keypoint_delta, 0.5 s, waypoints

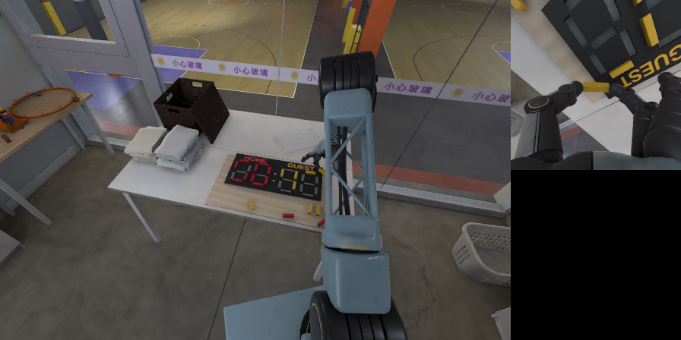R 339 853 805, 0 100 0, -63 0 77, 46, tips 0 -35 176, 30 110 168, 0 34 179, -30 110 168. Camera 929, 0 73 68, 100 0 0

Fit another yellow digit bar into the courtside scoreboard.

R464500476502499524498500476t500504499i500501500m500494499r500500500
